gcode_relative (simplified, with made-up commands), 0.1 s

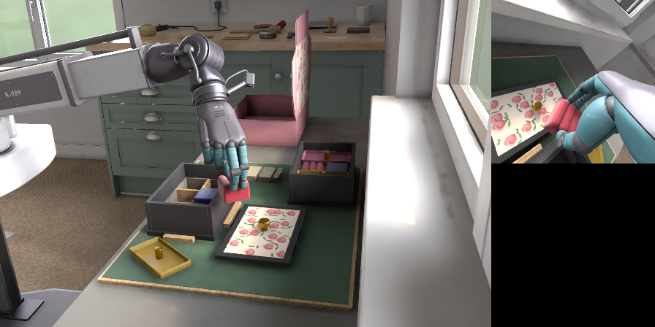R 734 -199 130, 1 1 -100, 48 -88 0, 48, tips 15 14 122, 24 77 123, 6 77 123, -8 28 65, -17 31 56. Base. Camera 939 -1020 502, -20 90 -38, 98 20 -4

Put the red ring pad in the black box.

G91 G1 X-16.7 Y9.9 Z2.6 A0.1 B0.2 C-3.9 S33.1
